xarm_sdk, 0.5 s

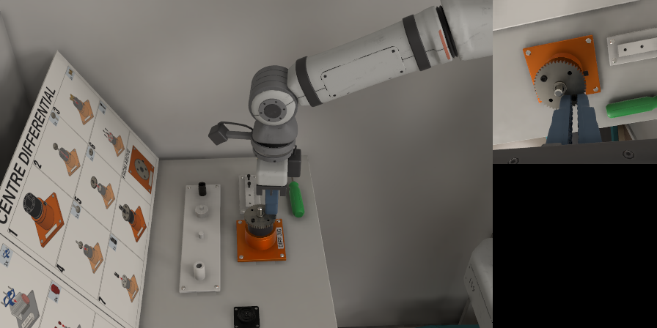R 562 -47 78, 1 0 -100, -7 -100 0, 5. Base. Camera 595 675 794, 1 -76 -65, -100 0 -2
arm.set_servo_cartesian([562.3, -47.3, 78.0, 180.0, -0.4, -4.2])
arm.set_gripper_position(42)
base.move(0.0, 0.0, 0.0)

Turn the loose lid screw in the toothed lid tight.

arm.set_servo_cartesian([564.3, -51.3, 78.3, 179.8, -0.3, 36.3])
arm.set_gripper_position(158)
